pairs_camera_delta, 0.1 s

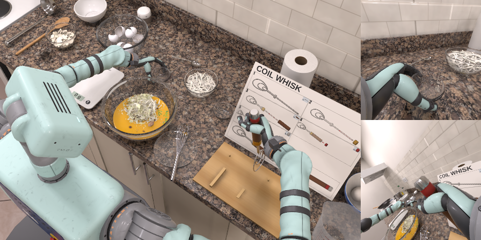R 159 4 1093, -92 -16 35, 34 -77 54, 0, tips 17 50 94, 19 33 59, 5 31 55. L -83 -180 1571, 57 72 38, -55 69 -47, 64, tips 13 2 105, 18 -76 105, 3 -72 105. Base. Camera 1197, -2 -58 -81

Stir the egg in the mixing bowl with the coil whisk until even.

R: position x=+0 y=+0 z=+0 rotation rx=-0.1 ry=+0.2 rz=-0.2 thumb thumb_x=+3 thumb_y=+11 thumb_z=-7 index index_x=+0 index_y=+0 index_z=-4 middle middle_x=+0 middle_y=+4 middle_z=-5 | L: position x=+0 y=+0 z=+0 rotation rx=+0.0 ry=-0.1 rz=+0.0 grip=-14 thumb thumb_x=+2 thumb_y=-25 thumb_z=+1 index index_x=-1 index_y=+21 index_z=-1 middle middle_x=+0 middle_y=+7 middle_z=-1 | base forward=+0 left=+0 turn_left=+0.0
